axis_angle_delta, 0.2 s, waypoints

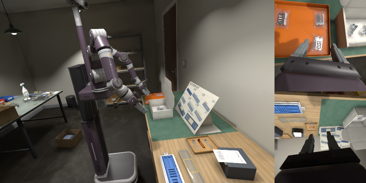R 350 -440 275, 60 16 -79, -25 97 0, 44. L 445 259 111, 58 -13 -80, -22 -98 0, 74. Base. Camera 332 -1122 618, 0 95 -32, 99 -3 -11

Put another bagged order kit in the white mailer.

right position: 0.0 0.0 0.0
left position: 0.1 0.0 -0.3; rotation: 0.01 0.04 -1.00 0.7
base: 0.0 0.0 0.0
